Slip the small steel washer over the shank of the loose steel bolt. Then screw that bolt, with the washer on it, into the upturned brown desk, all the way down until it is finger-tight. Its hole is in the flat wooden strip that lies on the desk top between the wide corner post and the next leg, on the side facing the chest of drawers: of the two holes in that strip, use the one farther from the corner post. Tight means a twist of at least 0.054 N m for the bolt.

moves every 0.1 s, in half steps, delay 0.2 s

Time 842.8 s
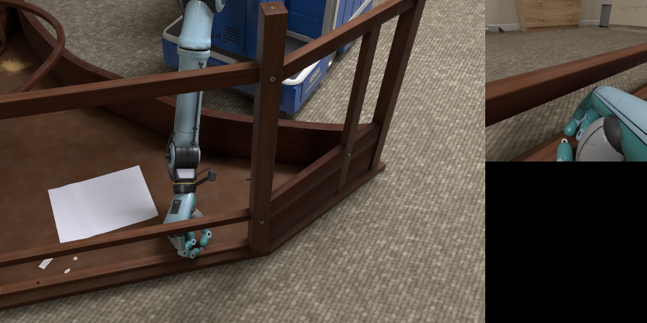C547 R478814460546583469444500417003t520540628i521571630m507552588r488548579l474546571e479676560

Rt500505500i500495500
hold
R500502500500502500500t500504500i500495500
R500500500t501499500i501495500
Ri501495499
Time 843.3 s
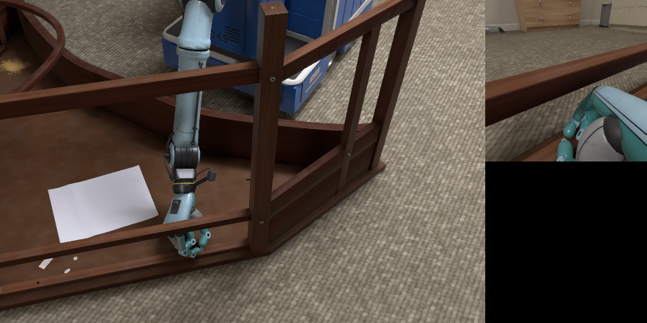C547 R478814460547583469445500417000t520543629i522568630m507552588r488548579l474546571e478676560

Rt501503498i501498498
R501500502500504500500t501508496i501494496m500500497r500500497l501501497
R501500502500518500500t501512494i502491494m500500496r500500496
R501500502500536500500t501512494i502489493l501501497
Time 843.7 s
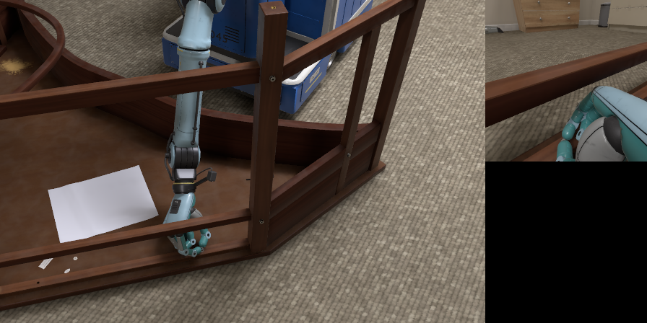C547 R478814460546583469444500417000t521543629i522565630m507552588r488548579l474546571e479676560

R502500503500548500500t501513494m500500496r500500497l501500497
R505500503500552500500m500500496r500500497l500500497e553490493
R504500502500554500500m500500496r500500497l500500497
R504500502501556502500i502488493m500500496r500501497l500501497
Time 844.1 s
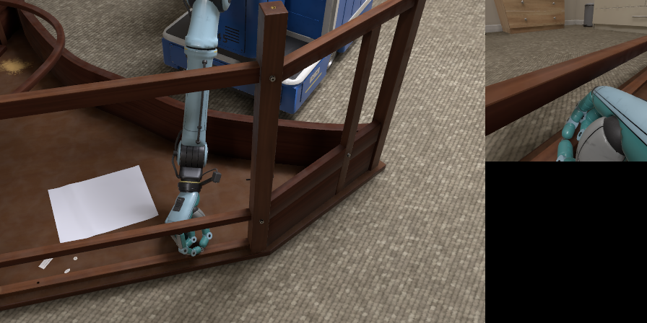C547 R478814460541583462431500427000t520544628i523565630m507552583r488548575l475548567e483675561

R504500502501560502500m500500496r500501497l500501497
R506500501501564502500
R506500501501570502500m500501497r499501497l500501498
R507500499501572502500
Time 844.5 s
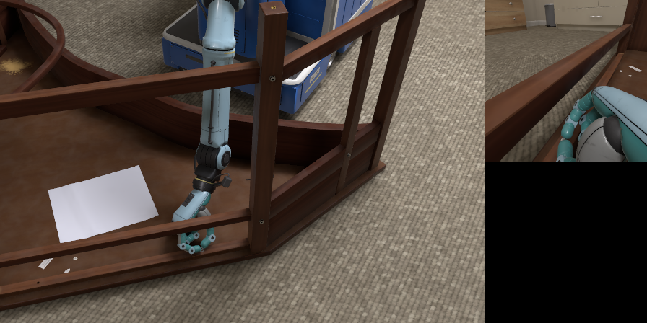C547 R478814460527583451412501453000t521544628i525565631m507552578r489549570l475548563e492673558

R507500499501570502500
R504500499501560502500t503513493m500501499r500502499
R504500499501540502500
hold
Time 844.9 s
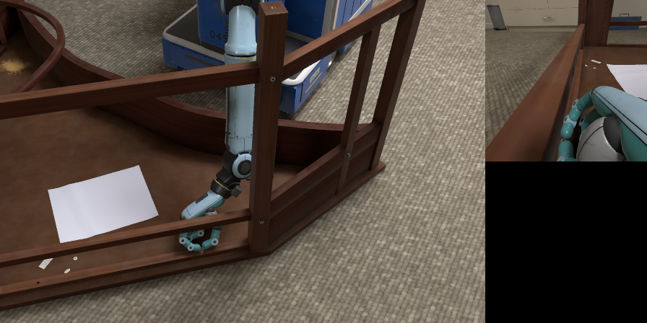C547 R478814461506583444400501491000t519544629i525565631m508553575r488549568l474549561e504674553

hold
hold
R499500498
Rt504512494r500500499
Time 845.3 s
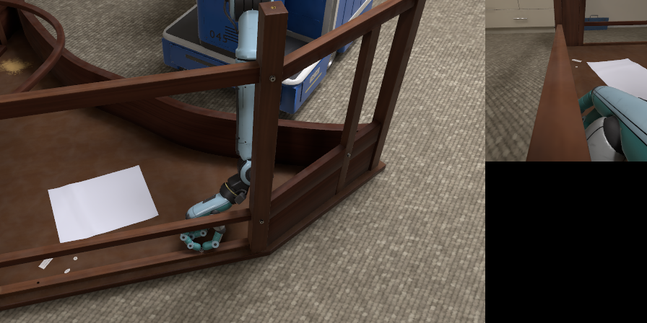C547 R478814461495583444400500508000t519544628i525565631m507554574r488551567l474549561e508678553

Rt502505498i499495497
R499500498500498500500t500499500i500501500r500500501
Rr500500501
Rt500499500
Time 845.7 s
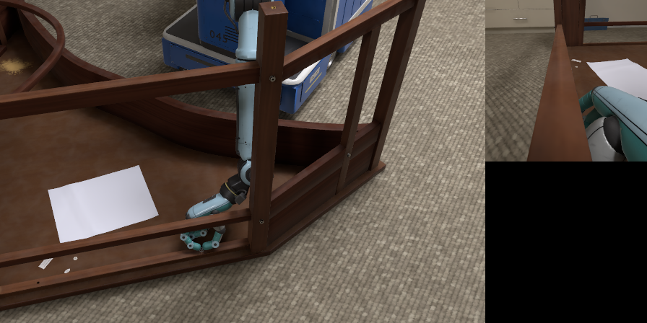C547 R478814461495583444400500508000t519544629i525565631m507554574r488551567l474549561e508678553

R496498498500482500500t500498500i500502500r500500499
R493498498500456500500t500497500i500503500e464476506
R493498498500436500500t500497500i499506500m500499504r500499502l500499502
R494502502502430499500t501499500i498504500m500498508r500498505l501497504
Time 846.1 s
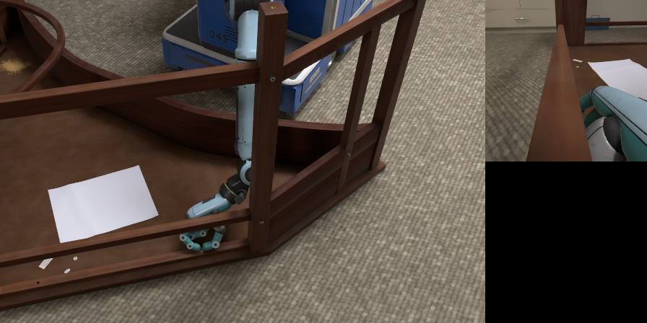C547 R478814460497583444400500506000t519542629i525566631m507554574r488551568l474549561e507678553

R496502501500432497500m500498508r500499504l501498506
R496500501500436497500i498500499m500500507
R497500500499438498500m500500505r500500502l500500502
R497500500499440498500m500500504r500500502l500500502
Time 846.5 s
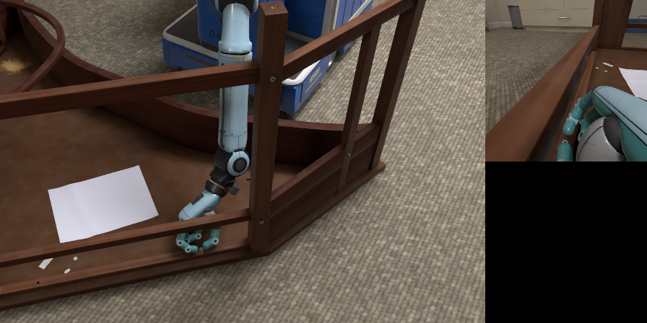C547 R478814460517583447405500469004t520540629i523571631m507552582r488549571l475547565e498674555

R496500498499444498500i499500500m500500503r500500502l500500502
R494500499499446498500r500500502l500500502e446512515
R496500498499448498500r500500502l500500502e445504495
R496500498499450498500r499500502
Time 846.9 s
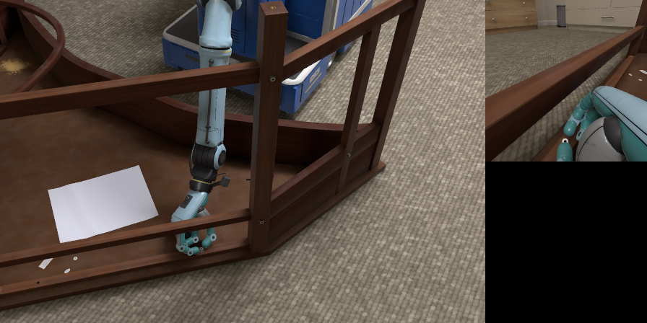C547 R478814460534583456421500438003t520540629i522571630m507552587r489549574l474547568e488676562

R498500501502462499500r499500502l501500502
Rr500500502l501500501
Rr500499502
hold
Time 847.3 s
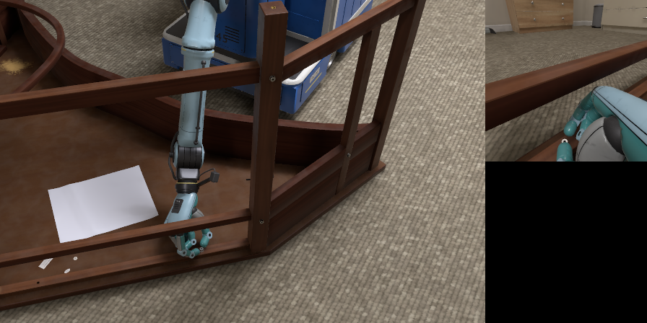C547 R478814460545583467442499419003t520540629i521571630m508552588r488549576l474547570e480676561

Rr500499501
R499500498
hold
hold
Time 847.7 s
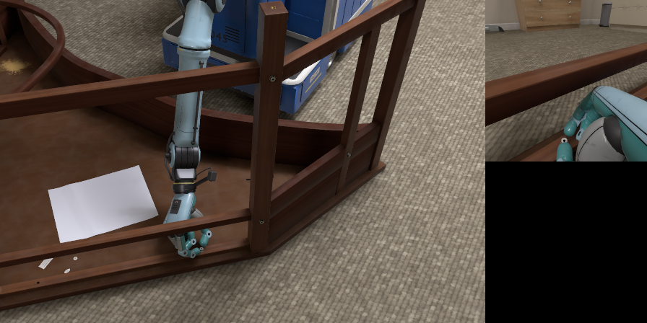C547 R478814460546583469445500417003t520540629i521571630m508552588r488548578l475547571e479676560

Rt500503500i500497500
Rt500505500i500495500
Rt500505500
R500500500500502500500t501504500i501495500
Rt501499499i501495500
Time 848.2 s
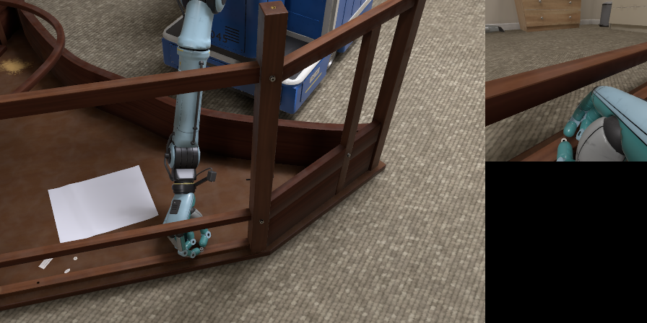C547 R478814460546583469445500417000t520543629i522569630m508552588r488548579l475547571e479676560

Rt500500499i500497500
Rt501505497i501496497m500500499r500500499l500500499
R501500502500504500500t501510495i501493495m500500496r500500496l500500497
R501500502500518500500t502513493i502490493l501500497
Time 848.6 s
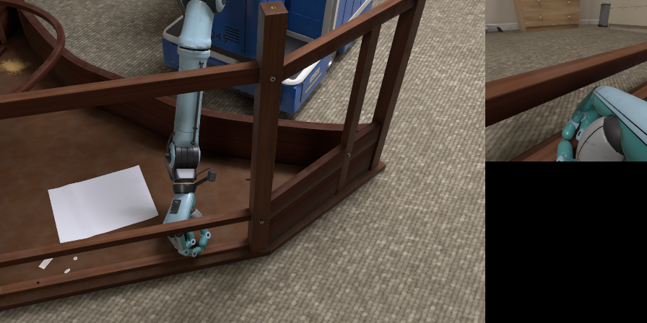C547 R478814460546583469444500417000t521543629i522565631m508552588r488548579l475547571e479676561

R502500503500534500500m500500496r500500496l501501497
R502500503500546500500t502514493m500500496r500500497l501501497
R505500503500550500500m500500496r500500497l501501497e552494502
R505500503500552500500m500500496r500501497l500500497e552488484
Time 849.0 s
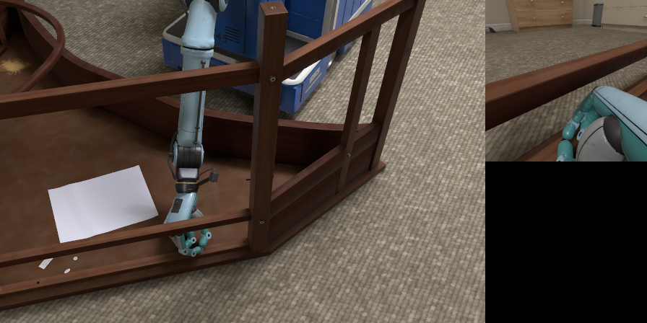C547 R478814460544583465437500422000t521543628i522565630m508552584r488548575l475547568e481676562

R504500502500554500500m500500496r500501497l500500497
R504500502501558502500
R504500502501564502500i503489493m500501497r500501497l500501497
R506500501501570502500
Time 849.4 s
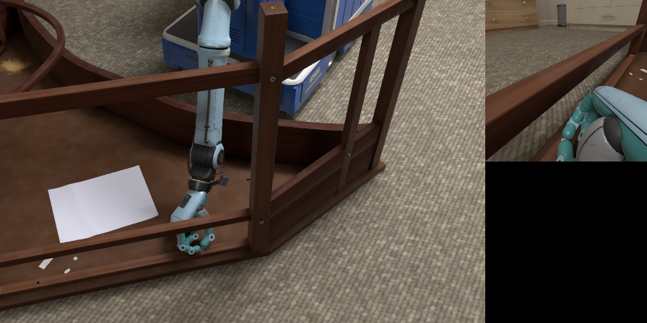C547 R478814460532583454417501444000t520544629i522565630m508552578r488548571l475548564e490675561

R506498501501572502500
R506498498501570502500t502513494m500501499r499502499l500501499
R506498498501562502500
R504500499501542502500
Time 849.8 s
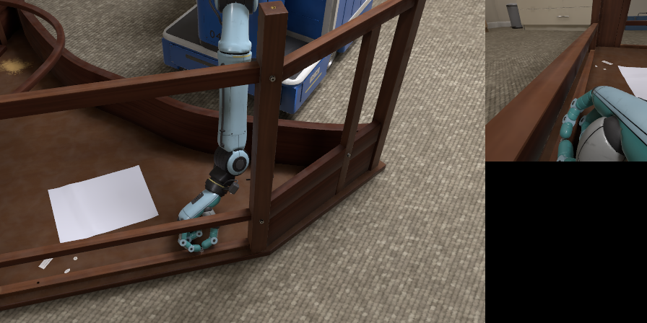C547 R478814461513583445402501479000t520544628i527565630m508553576r489549568l474549561e501674555

R502500499501522502500
hold
hold
hold
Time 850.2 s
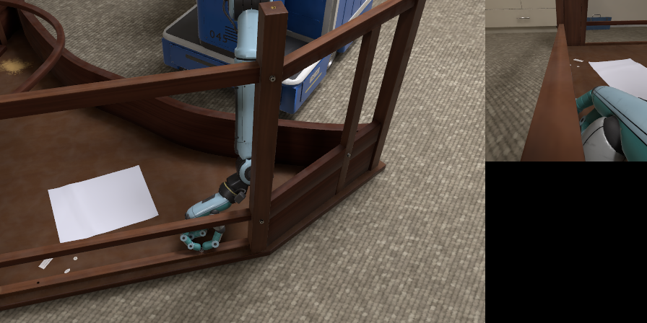C547 R478814461496583444400500507000t520544629i527565630m508554575r488551567l474550560e508678553

Rt503510495
Rt501503498i499497498
Rt500499500i500501500
R498500497500494500500
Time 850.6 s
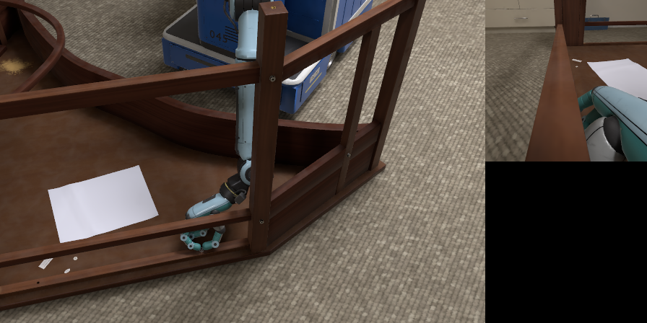C547 R478814461496583444400500508000t520544629i527564630m508554575r488551567l474550560e508678553

R496498498500474500500t500499500i501502500
R495498497500450500500t500498500e458476511
R493498498500432500500t500497500i499505500m500499503r500499502l500499502
R494500499500430500500t501496500i499505500
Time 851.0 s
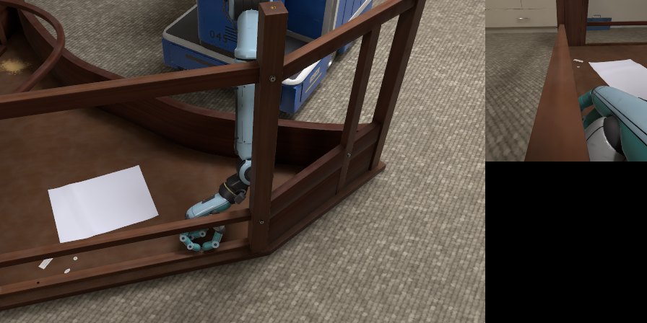C547 R478814460498583444400500504000t520542628i527566630m508554575r488551567l474550560e507677553

R496500501499434498500t501497500i499504500m500499505r500498503l500500503
R497502500500438497500t501500500i498502500m500499506r500497504l500500504
R497502500500440497500t500502500i496500500m500500507r501497504
R494500499499442498500i497500500m500500506r501498504l502497504
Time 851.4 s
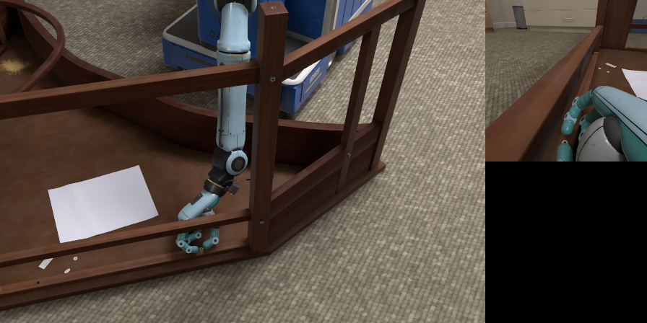C547 R478814460518583447406499466005t520538628i526571630m508553578r488549569l473549563e497674557

R496500501499446498500i498500500m500500505l502498504e447516530
R494500499500448500500r500500502e446504502
R496500498500450500500i499500500r499500502l500500502e444492478
R496500498500452497500l500500502
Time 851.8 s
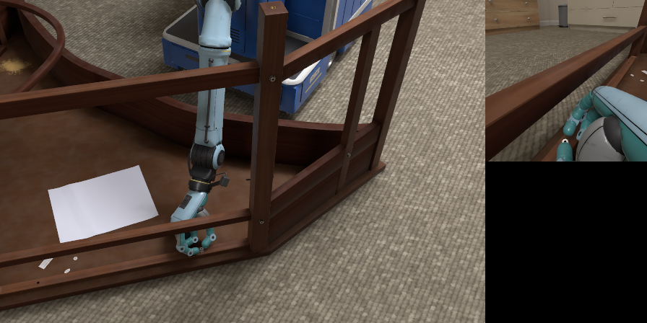C547 R478814460535583457422500437003t520540628i522571630m508552587r489546575l475546568e488677564

R498500501500464497500r500501502
hold
Rr500501501
Rr500501501
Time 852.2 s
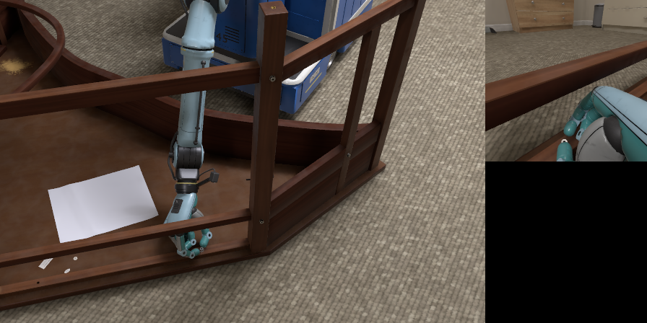C547 R478814460545583467442500419003t520540629i522571630m508552588r488546577l475547570e480676561

hold
hold
Rt500503500i500496500
Rt500505500i500495500
Ri500494500
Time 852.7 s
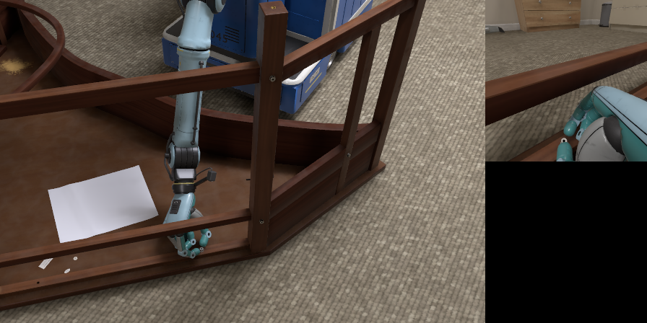C547 R478814460547583469445500417003t520540629i522571630m508552588r489548578l475547571e479676561

R500500500500502500500t500504500i501494500
Rt500500499i500497499
Rt501503497i501497497r500500499l500500499
Rt501508495i501493495m500500496r500500497l500500497
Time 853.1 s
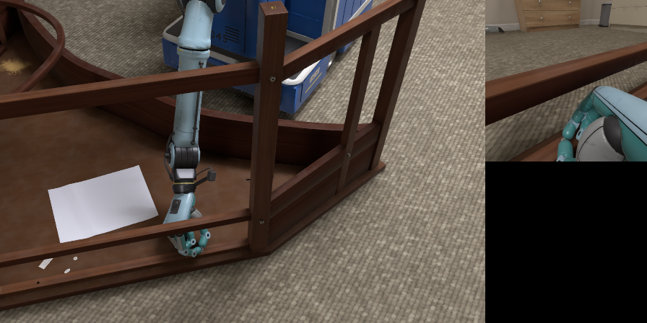C547 R478814460547583469444500417000t520544629i522565631m508552588r489548578l475547571e479676561

R500500500500504500500t502512493i502490493r500500496l501500497
R500498500500518500500t502512494m500500496l501501497
R501498502500536500500i502489494m500500496r500500497l501501497
R504498502500546500500r500500497l501501497
